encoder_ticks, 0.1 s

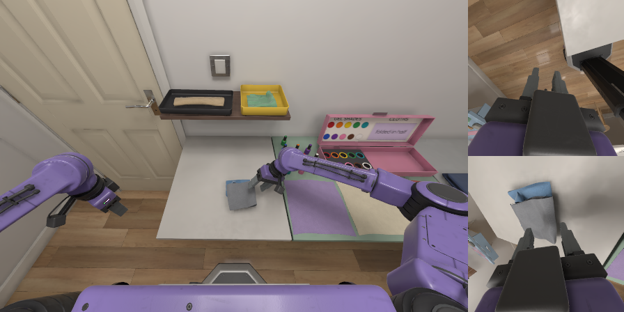R joints 77 51 85 106 -63 -66 61, 465 -101 75, -4 48 -88, 8 -87 -48, 55. L joints 95 104 87 137 -53 -112 40, 326 379 183, 0 1 -100, -50 -87 0, 30. Torso joints 751. Base. Head 0 50. Camera 127 0 683, 64 0 -77, 0 -100 0
2923,2633,3010,3252,1326,1301,2738,55,3126,3231,3033,3604,1439,771,2499,30,751,0,0,2048,2047,2616

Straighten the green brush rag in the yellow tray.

2965,2615,2991,3262,1314,1255,2806,55,3126,3230,3034,3604,1440,771,2500,30,751,0,0,2048,2047,2616
